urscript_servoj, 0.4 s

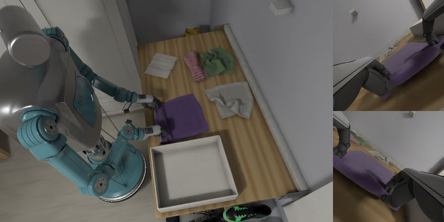R joints 19 28 -67 100 -31 -58 88, 423 -89 809, 33 12 -94, 94 -2 33, 11, tips 16 35 124, 21 59 125, 5 62 125. L joints 1 17 -43 101 -34 -47 66, 417 87 809, 33 -11 -94, -94 -2 -33, 8, tips 15 -37 123, 21 -58 124, 4 -61 124. Torso joints 393. Base. Camera 465 -670 1915, 1 55 -84, 98 -18 -11
servoj([0.3291, 0.4915, -1.1629, 1.7422, -0.5440, -1.0041, 1.5308]) # right
rq_move(226) # right
set_thumb([0.016, 0.035, 0.124]) # right
set_index([0.021, 0.059, 0.125]) # right
set_middle([0.005, 0.062, 0.125]) # right
servoj([0.0225, 0.2994, -0.7495, 1.7597, -0.6017, -0.8253, 1.1472]) # left
rq_move(234) # left
set_thumb([0.015, -0.037, 0.123]) # left
set_index([0.021, -0.058, 0.124]) # left
set_middle([0.004, -0.061, 0.124]) # left
set_torso([0.393])
set_base([0.000, 0.000, 0.0000])

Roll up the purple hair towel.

servoj([0.3545, 0.5129, -1.1625, 1.7990, -0.3669, -1.0499, 1.4308]) # right
rq_move(255) # right
set_thumb([0.016, 0.044, 0.121]) # right
set_index([0.020, 0.051, 0.122]) # right
set_middle([0.005, 0.058, 0.123]) # right
servoj([0.0462, 0.3283, -0.7647, 1.8204, -0.4238, -0.9313, 1.0440]) # left
rq_move(255) # left
set_thumb([0.016, -0.046, 0.120]) # left
set_index([0.021, -0.053, 0.123]) # left
set_middle([0.004, -0.059, 0.123]) # left
